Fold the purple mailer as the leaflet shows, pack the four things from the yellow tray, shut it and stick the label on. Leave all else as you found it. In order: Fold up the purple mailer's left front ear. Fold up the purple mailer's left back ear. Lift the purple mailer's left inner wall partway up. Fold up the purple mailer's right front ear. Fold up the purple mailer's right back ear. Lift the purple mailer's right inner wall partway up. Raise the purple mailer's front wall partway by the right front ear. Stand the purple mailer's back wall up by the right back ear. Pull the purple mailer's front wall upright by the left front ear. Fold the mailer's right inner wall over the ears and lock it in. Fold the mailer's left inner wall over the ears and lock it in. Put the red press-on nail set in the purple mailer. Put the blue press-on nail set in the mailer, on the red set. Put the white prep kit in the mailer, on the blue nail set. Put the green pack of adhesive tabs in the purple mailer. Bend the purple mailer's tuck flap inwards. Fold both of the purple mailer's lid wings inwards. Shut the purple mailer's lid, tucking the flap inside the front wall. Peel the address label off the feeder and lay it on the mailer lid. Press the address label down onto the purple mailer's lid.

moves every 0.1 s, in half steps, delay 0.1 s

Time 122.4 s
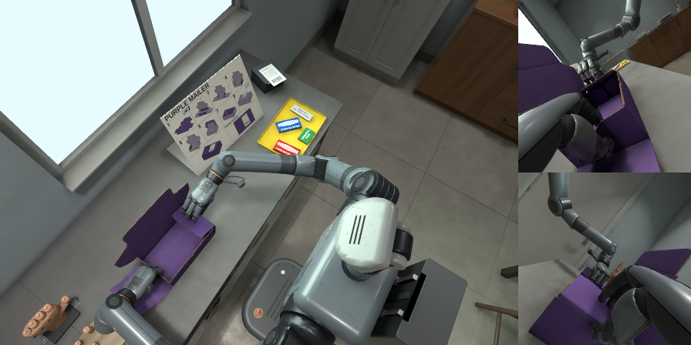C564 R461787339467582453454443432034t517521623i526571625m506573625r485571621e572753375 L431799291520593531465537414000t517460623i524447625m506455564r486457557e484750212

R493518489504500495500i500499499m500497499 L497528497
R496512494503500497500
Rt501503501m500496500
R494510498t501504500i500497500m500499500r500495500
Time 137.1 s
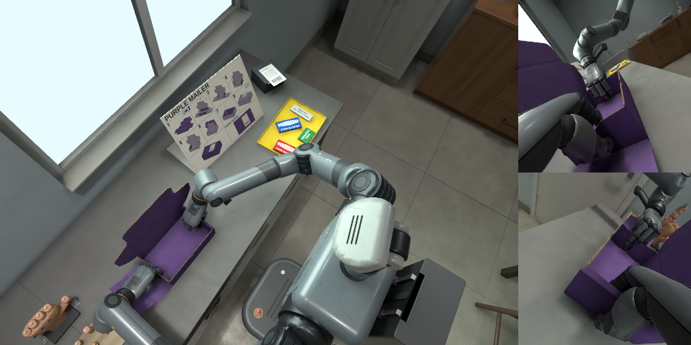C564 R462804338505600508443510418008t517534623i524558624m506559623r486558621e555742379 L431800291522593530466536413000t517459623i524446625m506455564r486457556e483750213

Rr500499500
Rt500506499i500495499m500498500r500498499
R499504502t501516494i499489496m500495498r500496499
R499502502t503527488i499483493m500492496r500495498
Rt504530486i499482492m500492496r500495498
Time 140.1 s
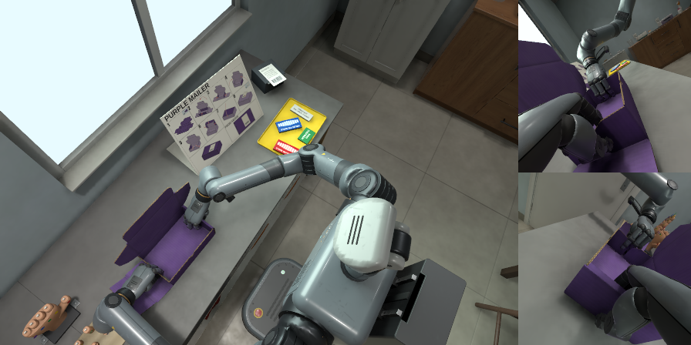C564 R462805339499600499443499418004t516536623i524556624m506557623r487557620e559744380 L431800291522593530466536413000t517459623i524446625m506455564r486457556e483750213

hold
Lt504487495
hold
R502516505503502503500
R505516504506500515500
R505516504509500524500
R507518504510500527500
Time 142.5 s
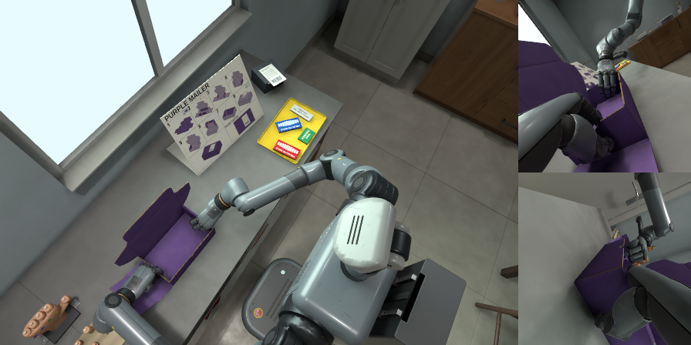C564 R463804338451586512451484414004t517536623i524556624m506557624r487557621e580751379 L431800291521593530466536413000t517459623i524446625m506455564r486457556e483750213

R504534506
hold
R502536505
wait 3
L499510497
hold
hold
Rt502518493
R504536506507500504500t502516494i499492497m500498498
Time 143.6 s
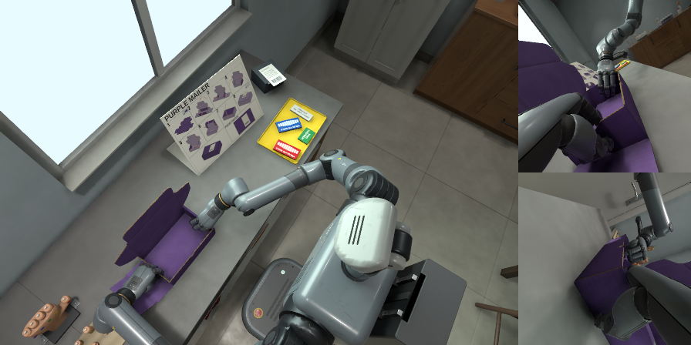C564 R463804338451586512451483414004t517535623i524555624m506557624r487557621e580751379 L431800291521593530466536413000t517459623i524446625m506455564r486457556e483750213

R504534506508500507500t502514495i499493498m500498499r500498499
R504534506510500508500t501513496i499494498 L500510500
R504534506511500510500t501512496m500499499 Lt502487495
R505534504511498510500
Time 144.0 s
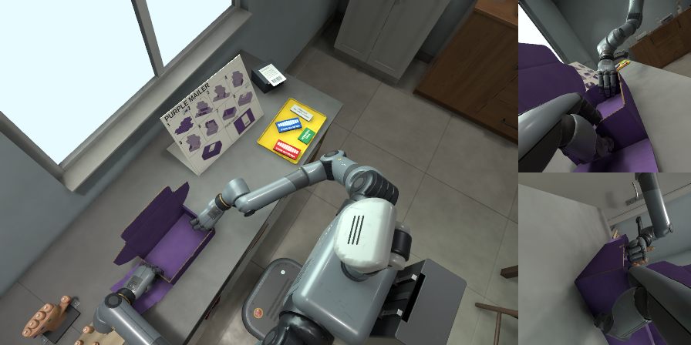C564 R463804338448585513451483414005t517535623i524556624m506558624r486558621e581752378 L431800291521593530466536413000t517459623i524446625m506455564r486457556e483750213

R505534504511498510500t501511496i500494498
R505532504511500510500
hold
R505534504t500511497
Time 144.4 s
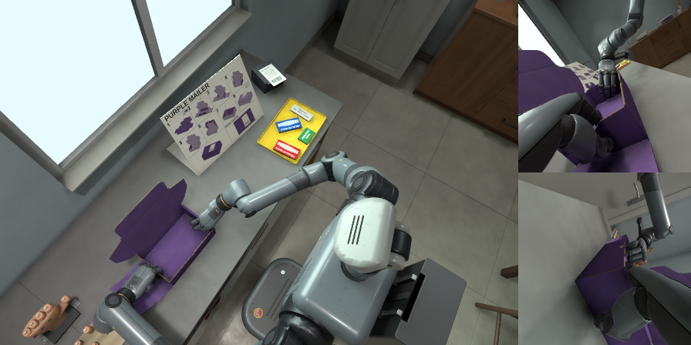C564 R463804338447584514452484414005t518535623i524556624m506558623r486558621e582752378 L431800291521593530466536413000t517459622i524446625m506455564r486457556e483750213

Rt500510497
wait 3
L499508497
L499506497
L501504498
hold
L498502499
L498502499
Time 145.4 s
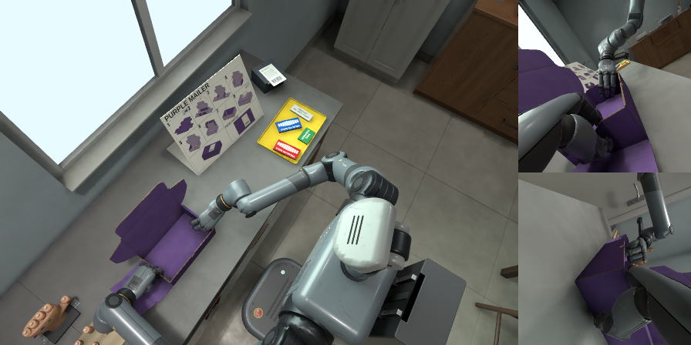C564 R463804338447583514452484414005t518535623i524556624m506558623r486558621e582752378 L431799291522593530466536413000t517459623i524446625m506455564r486457556e483750212

hold
hold
R507530504508500507500
R509526505506500508500
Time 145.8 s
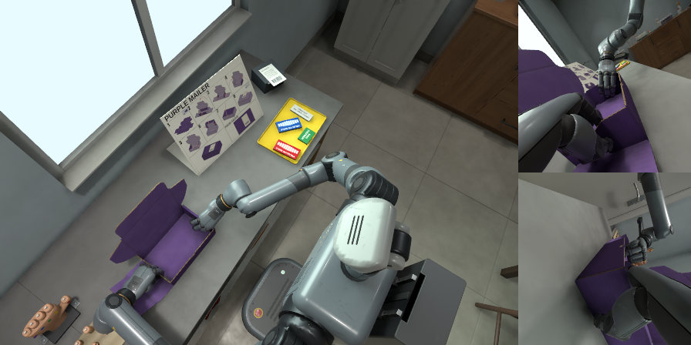C564 R463804338446583514452484414005t518535623i524556624m506558623r486558621e582752378 L431799291522593530466536413000t517459623i524446625m506455564r486457556e483750212

R509524505501500511500
R509522505497498514500
R509522505497498516500
R508522507495498515500
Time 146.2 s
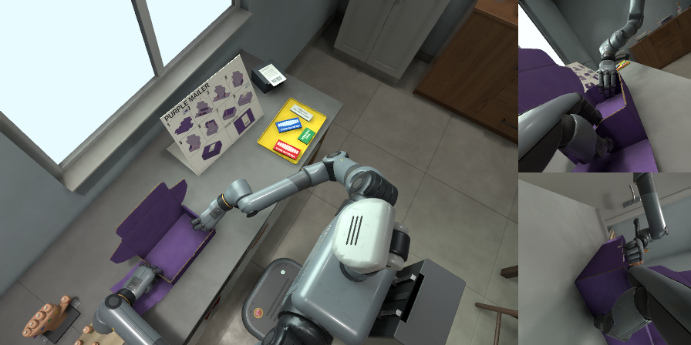C564 R463803338443582511452478415006t517534623i524555624m506558623r486558621e584752378 L431799291522593530466536413000t517459623i524446625m506455564r486457556e484750212

R508522507495496513500
R508522507501496511500i500496498m500499500r500498499
hold
hold
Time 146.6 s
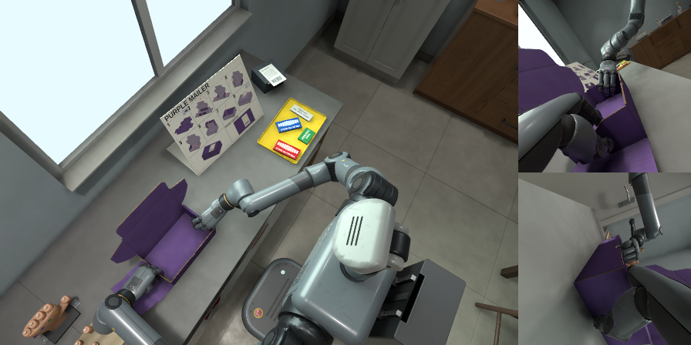C564 R463803338442581510451475416006t517534623i524555624m506558623r486558621e585752378 L431799291522593530466536413000t517459623i524446625m506455564r486457556e484750212

R507524504
R506528506
R506534506
R506538506
R506540506
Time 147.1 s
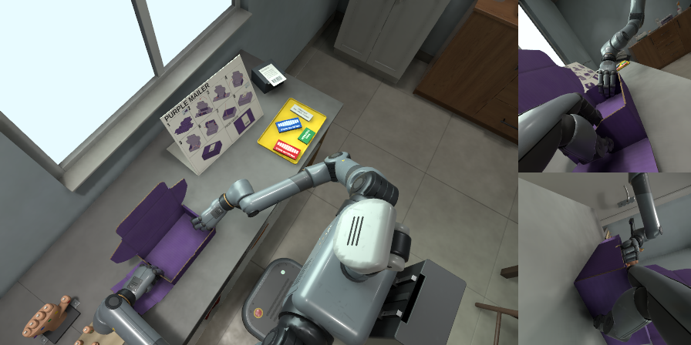C564 R463804338442581509451475417006t517533623i524555624m506557623r486559621e585752378 L431799291522593530466536413000t517459623i524446625m506455564r486457556e483750212

R508542507
R508544507
hold
hold
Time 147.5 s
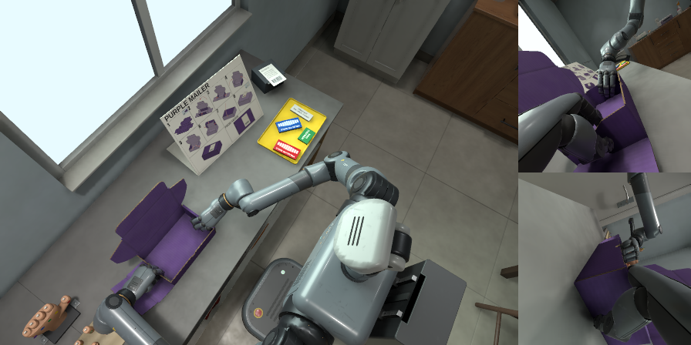C564 R463804338443581509451474417006t517534623i524555624m506557624r486559621e584752379 L431799291522593530466536413000t517459623i524446625m506455564r486457556e483750212

R509544505
hold
hold
R508544507
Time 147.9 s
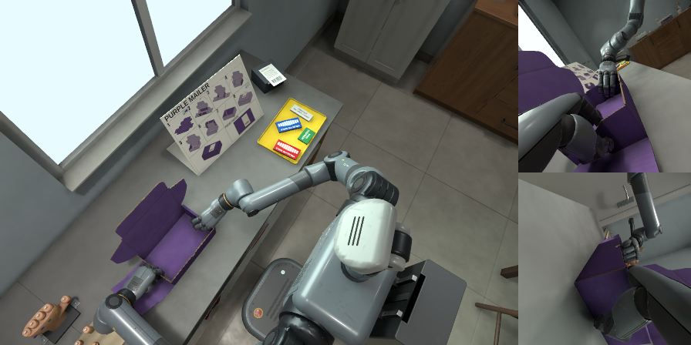C564 R463804338443581509451474417006t517534623i524555624m506557624r486559621e584752379 L431799291522593530466536413000t517459623i524446625m506455564r486457556e483750212

hold
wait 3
R507544504509494510500
R507544504510494508500
R507544504511494506500
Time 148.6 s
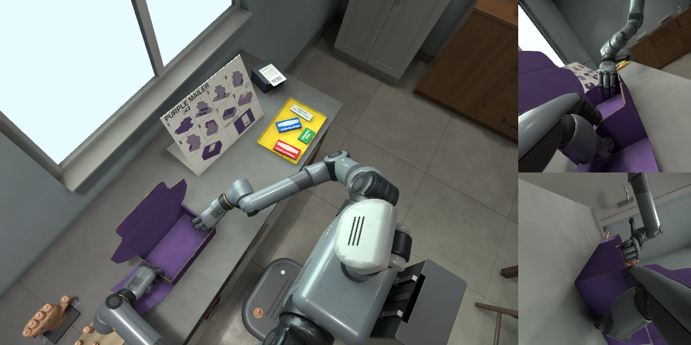C564 R463804338443582510451476416006t517534623i524555624m506557624r486559621e584752379 L432799291522593530466536413000t517459623i524446625m506455564r486457556e483750212

R507542504513496506500
R507544504513496506500
R505544504513496506500
R506544502 L496502501
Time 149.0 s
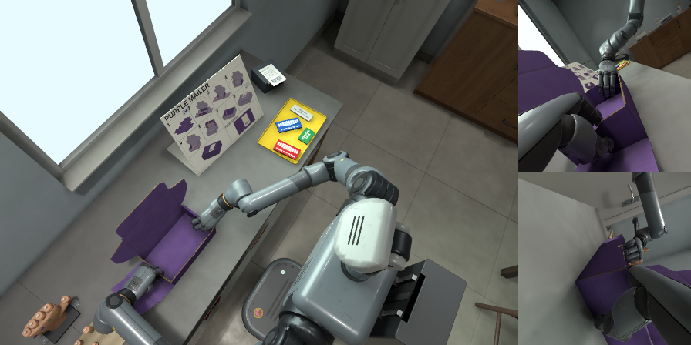C564 R463804338445583512452479415006t517534623i524556624m506558624r486558621e583752379 L432799291522593530466536413000t517459623i524446625m506455564r486457556e483750212

hold
hold
hold
Rt501513496i500494498m500498499
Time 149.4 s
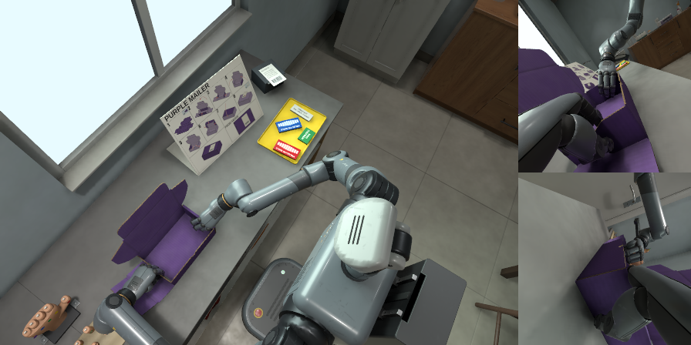C564 R463804338445582512452480415005t517535623i524556624m506557623r486558621e583752379 L432799291522593530466536413000t517459623i524446625m506455564r486457556e483750212

R506542502t501514495i499493498
R506540502t501515495
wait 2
R506540502 Lt501494498i499509496
Lt500499500i500501500
R506538502 L497502501t500501500i500499500
R505538504508500507500 L497502503t500502500i500499500
Lt500502500i500499500
Lt500503500i500498500
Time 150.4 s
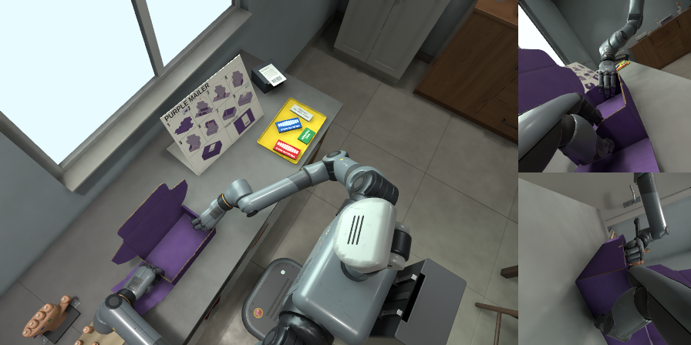C564 R463804338444582512452480415005t517535623i524556624m506557623r486558621e583752379 L431799291522593530466536413000t517462623i524444625m506455564r486457556e483750212

Lt500510500i501491499m500501504r500501504
L497504501t500515500i501486499m500500506r500501505
Lt500518501i502483500m500500506r500501505
Lm500500506r500501505
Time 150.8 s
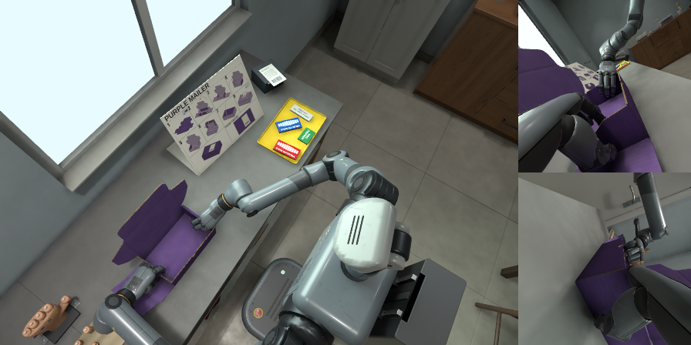C564 R463804338444582511452480415005t517535623i524556624m506557623r486558621e583752379 L431799291522593530466536413016t517475623i526431625m506456569r487458561e483750212

Lt500507500m500500505r500501505
Lm500501504r500501504
Lr500501503
hold
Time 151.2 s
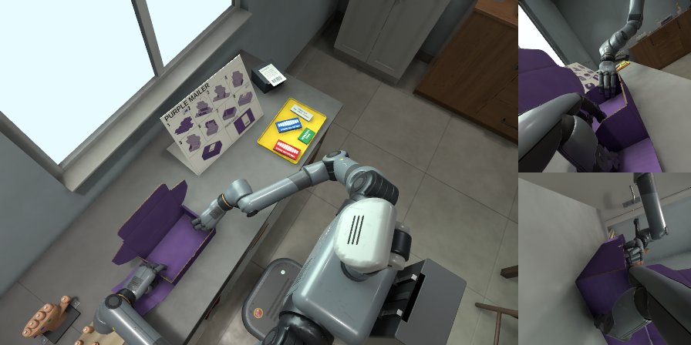C564 R463804338444582512452480415005t517535623i524556624m506557623r486558621e583752379 L431799291522593530466536413024t517482623i526425625m506456574r487460566e483750212

Lm500500501r500500501
L497502501
L497500501
hold
L498474499
L501428496
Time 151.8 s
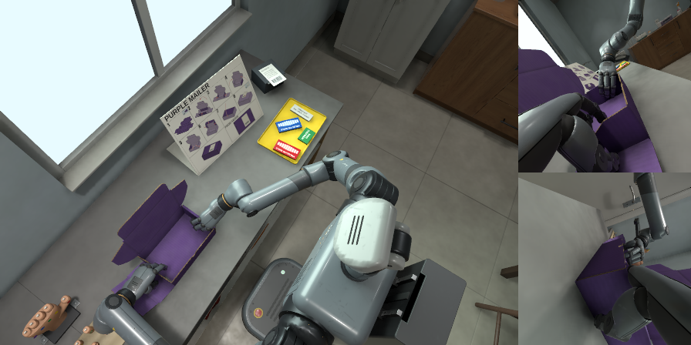C564 R463804338444582511452480415005t517535623i524556624m506557623r486558621e583752379 L432798291522593530466536413025t517482623i526425625m506456575r487460567e484750211

R507538504 L497398490494508506500
L482392485489518515500
L472408484485524520500
L469432485485526520500
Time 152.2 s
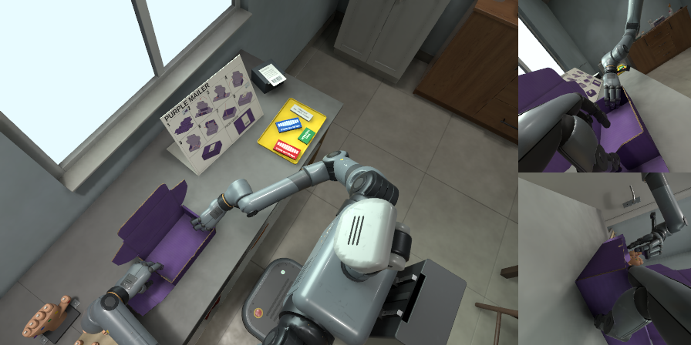C564 R463804338444582512452480415005t517535623i524556624m506558624r486558621e583752379 L430777287516596523456528415025t517482623i526425625m506456575r487460567e478742207

L477460488489520513500
L487486495494508504500
hold
hold
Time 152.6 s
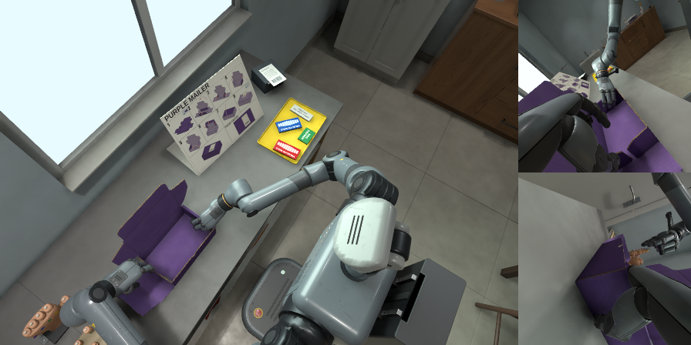C564 R463804338444582512452480415005t517535623i524556624m506558624r486559621e583752379 L426769285510598515445518419025t517482623i526425625m506456575r487460567e474738208

L497502501500500500500
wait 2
Lt500501500i500499500
Lt500507501i501491501m500499511r500501505
Lt500518501i502483501m500488532r500499524
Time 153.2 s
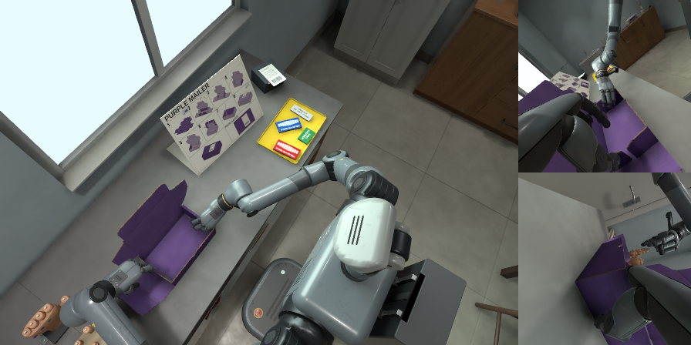C564 R463804338444582512452480415005t517535623i524556624m506558624r486559621e583752379 L426769285510598515445518419027t517484624i526423625m506457577r487460568e474738208

Lt500526499i502474499m500460546r499473549
Lt500524497i502477497m500440537r496446549
Lt500515497m500448518r495436529
Lm500475502
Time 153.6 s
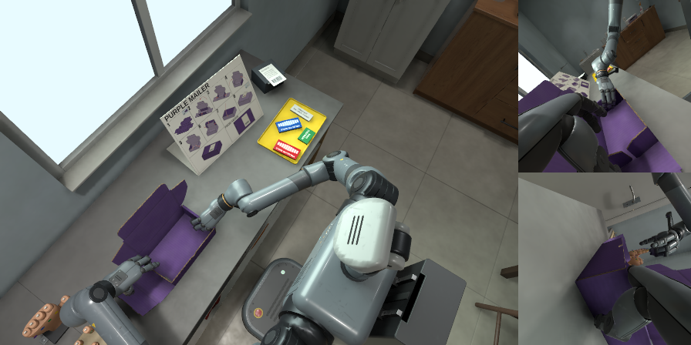C564 R463804338444582512452480415005t517535623i524556624m506558624r486559621e583752379 L426769285510598515445518419095t517510622i529395624m506403625r484414623e474738208

Lm500490500r498482498
Lt500501500m500496500r499493499
hold
hold
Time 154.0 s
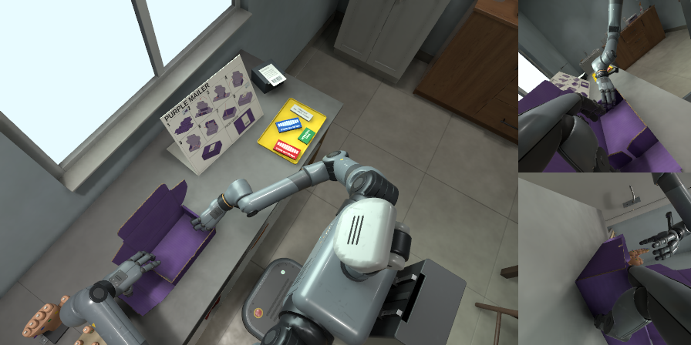C564 R463804338444582512452480415005t517535623i524556624m506558624r486559621e583752379 L426769285510598515445518419096t517513622i529394623m506393625r482393621e474738208

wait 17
L494504500t500498501i500502501r500501500
L483506482503494497500t500487502i499510502m500506500r501506500
L472508463508488496500t500482502i498516502m500511500r501512500
L467510455510486497500i499511501m500512500
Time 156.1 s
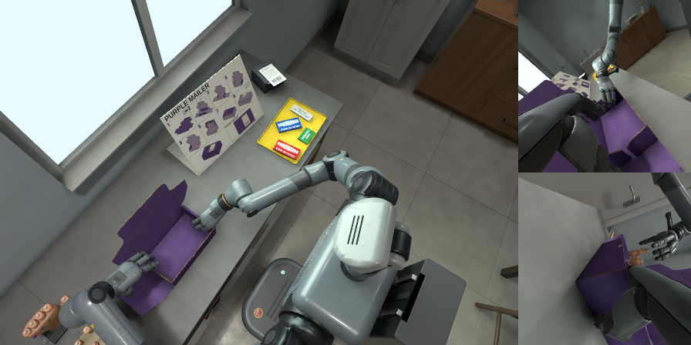C564 R463804338444582511452479415005t517535623i524556624m506558624r486559621e583752379 L424770282511598517447520417091t517506623i528400625m506396625r482397622e475738206

L465510452510486497500t500490500i499509499m500512500r501510499
L467510455508486494500t500489500i499508499m500512500r501511500
L467510455508486494500t500487500i499509500m500512500r501511500
L465510454508486496500t500488500i499511500m500512500r501512500
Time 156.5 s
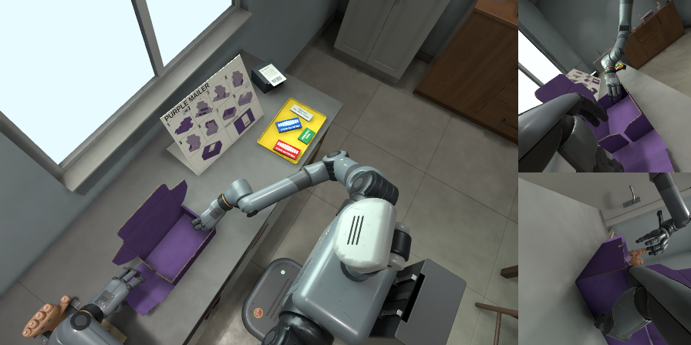C564 R463804338444582512452480415005t517535623i524556624m506558624r486559621e583752379 L418771272511596525457528414061t517490624i527414625m506412625r484411621e477738203

L465510452508486496500t500490500i499512500m500512500r501512500
L467510453508486496500t500493500i499511500m500512500r501512500
L467510455510486497500t500498499i500501499m500501499r501507500
L467510455510486497500t500501500i500502500m500502500r500501500
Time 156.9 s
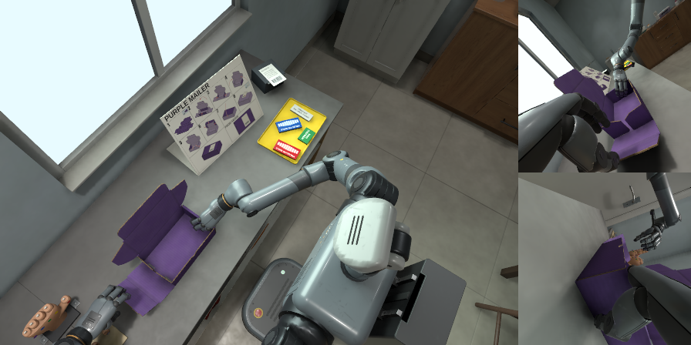C564 R463804338444582512452480415005t517535623i524556624m506558624r486559621e583752379 L411773262511594533467534412035t517478624i526427625m506426625r485426621e478738201

L468512457508486496500t500501500i500502500m500501500r500503500
L469518460508486496500t500494499i499506500m500505500
L474528466508488496500t500498500i500502500m500502500r500502500
L485540482506490496500t500496500i500502500m500501500r500501500
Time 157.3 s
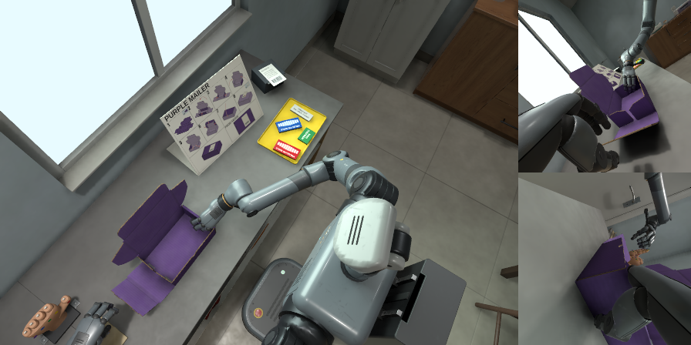C564 R463804338444582512452480415005t517535623i524556624m506558624r486559621e583752379 L404776252509591540478541412031t517477623i526430625m506428625r485429621e477737202

L497550501503494497500t500501500i500499500m500501500e502508505
L507554515t500501500
L511552523
L513552523
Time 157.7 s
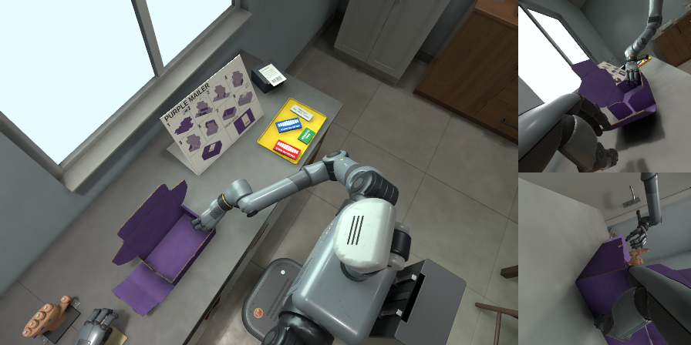C564 R463804338444582511452480415005t517535623i524556624m506558624r486559621e583752379 L405786253509590543481544412031t517477623i526429625m506429624r485429621e478740204

L512550521
L509542518
L504530514
L499516508
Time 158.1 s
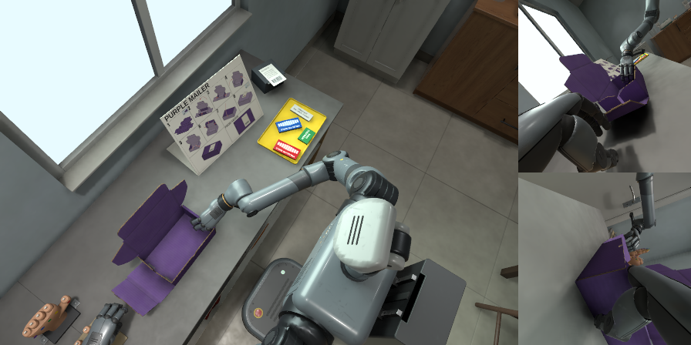C564 R463804338444582512452480415005t517535623i524556624m506558624r486559621e583752379 L408795257509590543482544412031t517477623i526429625m506429624r485429621e479743206

L497506503
L497502501
hold
L499500504
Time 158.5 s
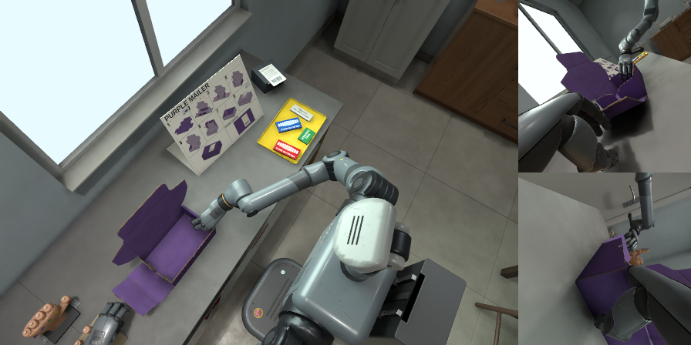C564 R463804338444582512452480415005t517535623i524556624m506558624r486559621e583752379 L408796257509590543481544412031t517477623i526429625m506429624r485429621e479743206

L509482518
L520464534500504500500
L524450546500512500500
L526446553500518500500
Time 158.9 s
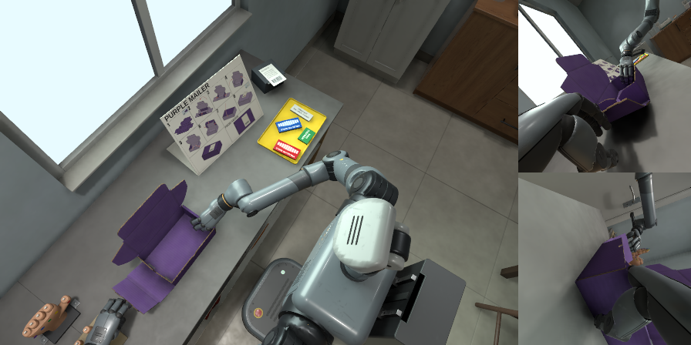C564 R463804338444582512452480415005t517535623i524556624m506558624r486559621e583752379 L411790262510590543479544413031t517477623i526429625m506429624r485429621e482744204

L527452558500520500500
L528462560501520498500
L530476561501520498500
L530488561503520497500
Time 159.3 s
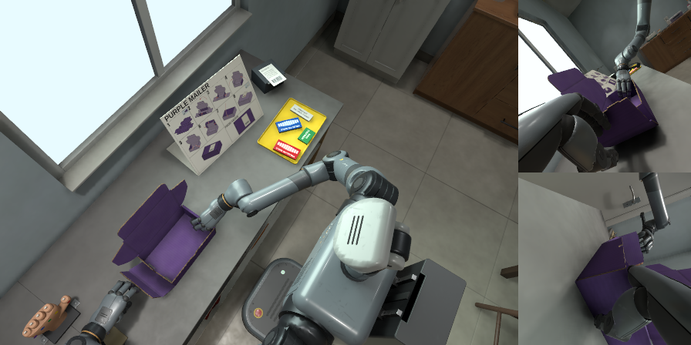C564 R463804338444582511452480415005t517535623i524556624m506558624r486559621e583752379 L418780274516590541467544417031t517477623i526429625m506430624r485429621e481744206

L529498558505520498500m500499500
L527506556505520498500e488502530
L523516550506518496500e487502532
L517522542508516494500
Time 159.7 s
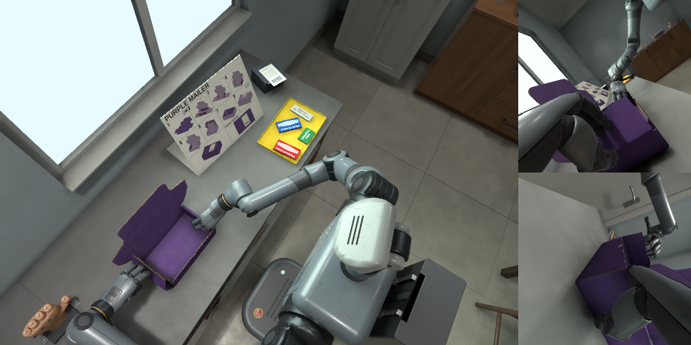C564 R463804338444582511452480415005t517535623i524556624m506558624r486559621e583751379 L425780286524588541455547424031t517477623i526429625m506429624r485429621e478745213

L512524532508510494500
L509524522506502494500
L506522513506500494500
L504522508508500496500
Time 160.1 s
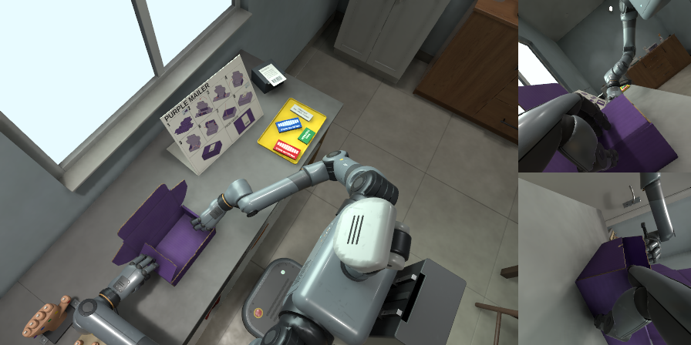C564 R463804338444582511452480415005t517535623i524556624m506558624r486559621e583752379 L429784292530585544453553429031t517477623i526430624m506429624r485429621e478747218

L502522507505500498500
L502524507503500497500
L506524508498500499500
L510522508495500502500m500501501
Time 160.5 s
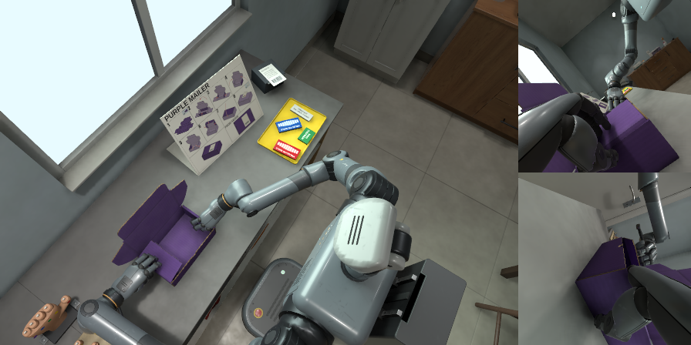C564 R463804338444582511452479415005t517535623i524556624m506558624r486559621e583752379 L430787293532582548454557432032t517477623i526429625m506429624r485429621e478748219

L509516505495500502500
hold
hold
hold
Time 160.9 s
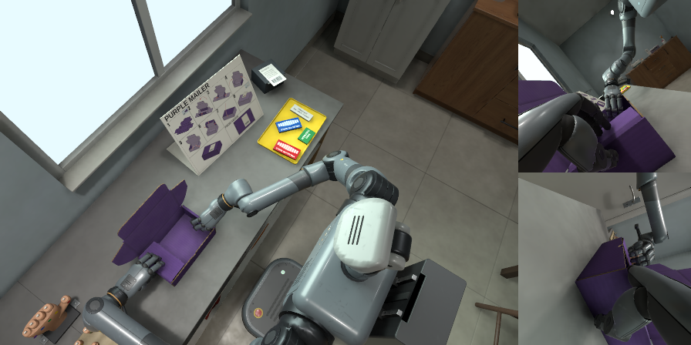C564 R463804338444582511452480415005t517535623i524556624m506558624r486559621e583752379 L431789294530583546453555431032t517477623i526429625m506429625r485429621e479749219

L497510501493500502500
L499512504487500506500m500501500
L501514504484500509500
L501516503483500511500
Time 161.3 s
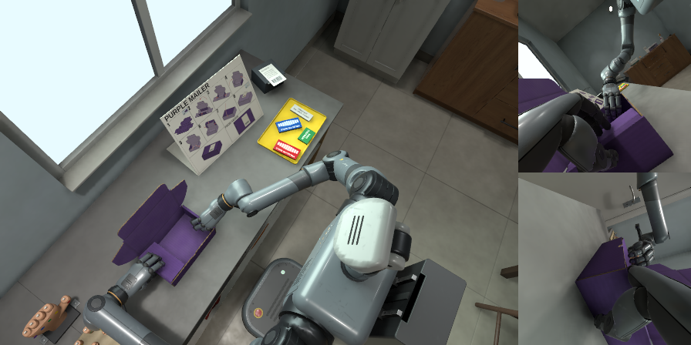C564 R463804338444582511452480415005t517535623i524556624m506558624r486559621e583752379 L431790294528587542452550428032t517477623i526429625m506429625r485429621e479749218

L501518503482498509500
L499516504482498509500
L499516504483500511500
L499516504483500511500m500502500
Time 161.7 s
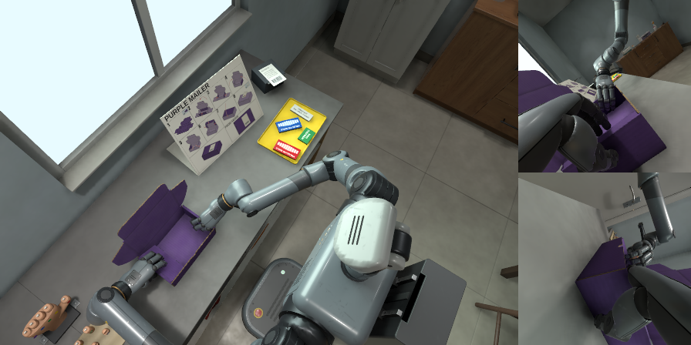C564 R463804338444582511452480415005t517535623i524556624m506558624r486559621e583752379 L432793295521593531449538423032t517477623i526429625m506429625r485429621e480749216

L499516504482500509500
L499516504484500509500i500501500
L497514503486500510500
L497516503487500508500
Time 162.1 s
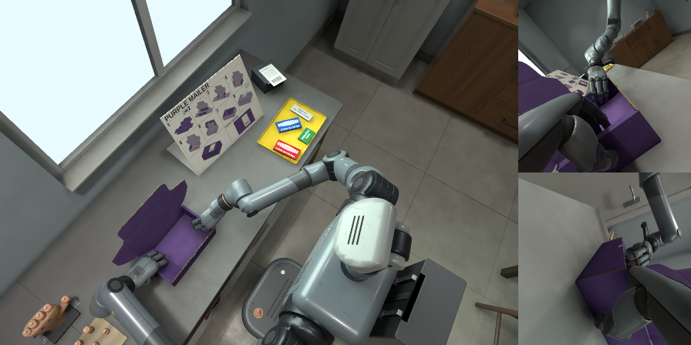C564 R463804338444582511452479415005t517535623i524556624m506558624r486559621e583752379 L432795295514597521446525419031t517477623i526429625m506430625r485429621e480748216

L499516504487500508500
L499516504486500510500t500499500
L499514504487500508500m500499500
L497514503487500508500
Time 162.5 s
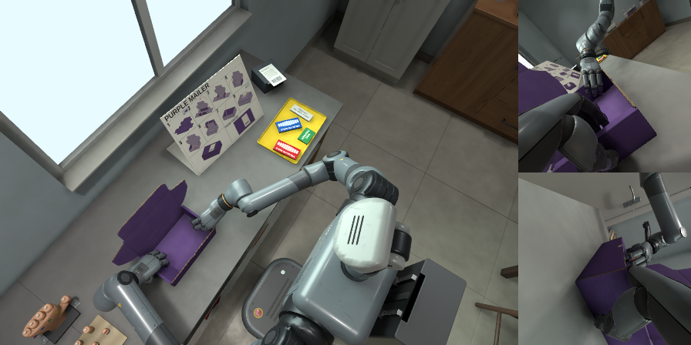C564 R463804338444582511452480415005t517535623i524556624m506558624r486559621e583752379 L432798295507599511445513418031t517478624i526430625m506430625r485429621e479748216

L497516503487500508500t501499500
L499516504487500508500
L499514502487500506500
L497514501489500507500t499500500m500501500
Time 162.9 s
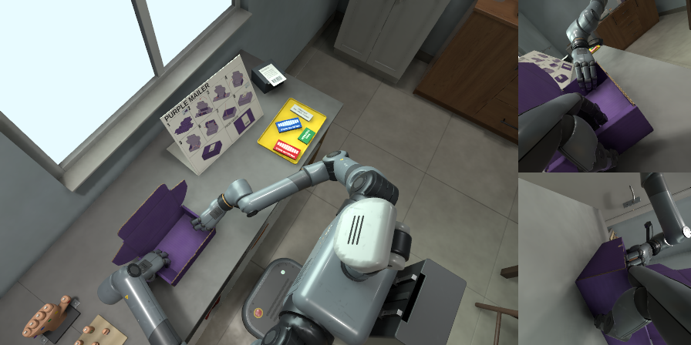C564 R463804338444582511452480415005t517535623i524556624m506558624r486559621e583752379 L432800295501600501444502417031t517477624i526430625m506429625r485429621e479747216

Lt499500500
L497506503497500501500
hold
hold
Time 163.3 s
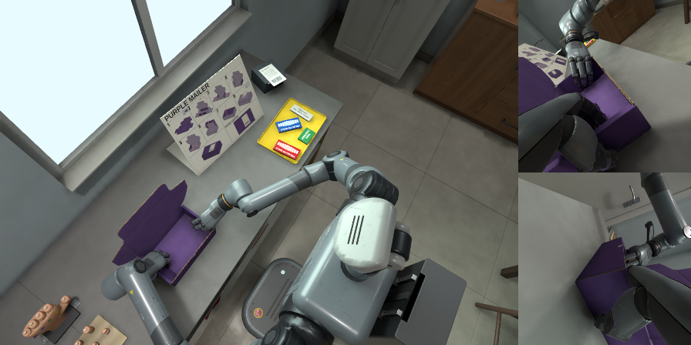C564 R463804338444582512452480415005t517535623i524556624m506558624r486559621e583752379 L432801295499600497444497417031t517477624i526430625m506429625r485429621e478747216

Lt500498500r500503500
Lt500495500r500505500
Lr500505500
Lt500498500i500501500r500501500
Lt501495499i500503500m500502500r500502499
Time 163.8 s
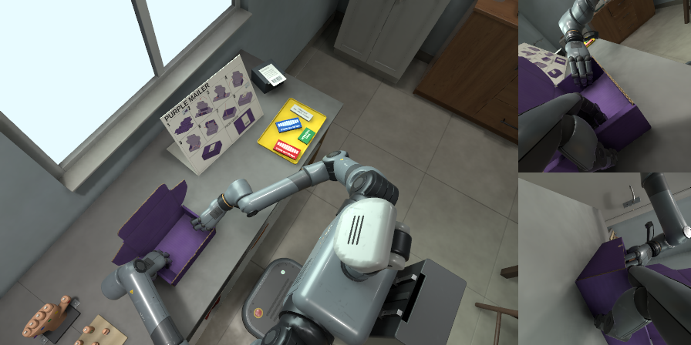C564 R463804338444582511452480415005t517535623i524556624m506558624r486559621e583752379 L432802295499600497444497417029t516475624i526430625m506430625r486432622e478747216

hold
Lt501494499i500503500m500502500
L496506499r500501500
L496508499497498501500m500502499
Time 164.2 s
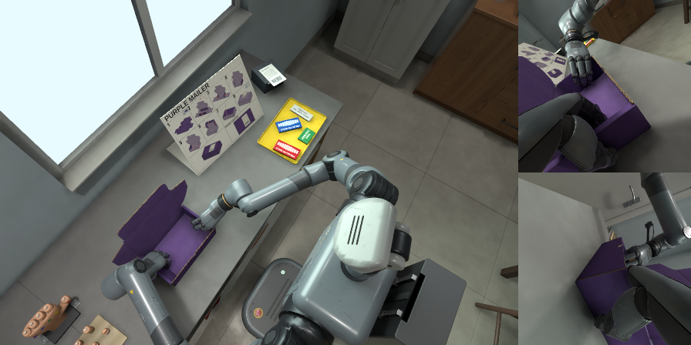C564 R463804338444582511452480415005t517535623i524556624m506558624r486559621e583752379 L432802295499600497444497417027t517474624i525431625m506431625r486433621e478747216

L495510496495498502500t500495499i500503499m500502499
L495512496495500502500m500503499r500501500
L493514496495500502500i500503499
L492516493495500502500
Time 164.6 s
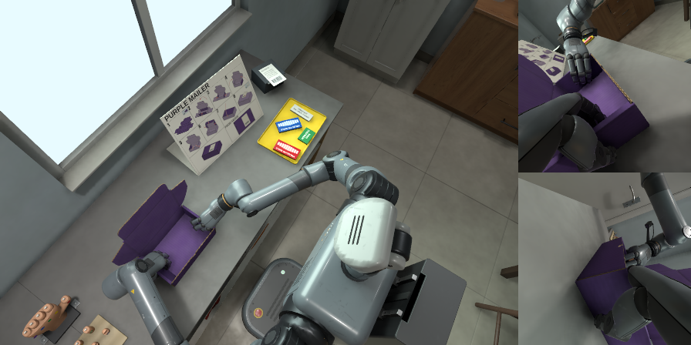C564 R463804338444582511452479415005t517535623i524556624m506558624r486559621e583752379 L432802295497600495445494417024t517472623i525432624m506431624r486433621e478747216

L491518490495500502500
L489520488492500504500
L489520488493498502500
R505540504
